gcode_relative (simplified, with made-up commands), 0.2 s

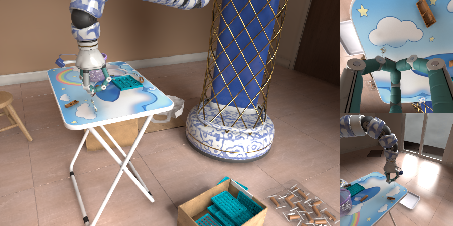R 884 -439 70, -5 1 -100, -98 -17 5, 3, tips 0 -9 132, 9 4 132, -9 4 133. Camera 1616 40 445, -85 -24 -47, -29 96 4

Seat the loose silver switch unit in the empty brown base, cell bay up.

G91 G1 X0.7 Y-22.4 Z-11.1 A-0.4 B-0.2 C-5.3 S0.0
